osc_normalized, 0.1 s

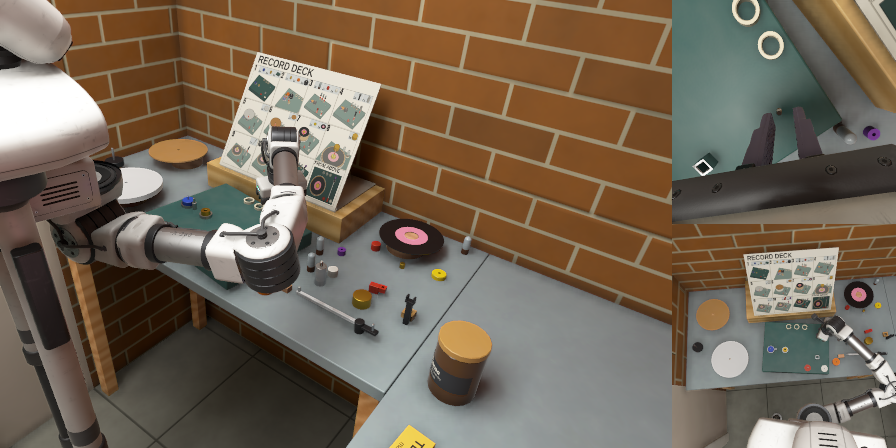R 667 -6 91, 12 18 -98, 95 -29 6, 23. Base. Camera 35 -829 719, 60 60 -52, 74 -67 8

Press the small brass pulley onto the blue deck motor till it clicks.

[0.083, -0.123, -0.004, 0.037, -0.005, -0.072, 0.59, 0.000, 0.000, 0.000]
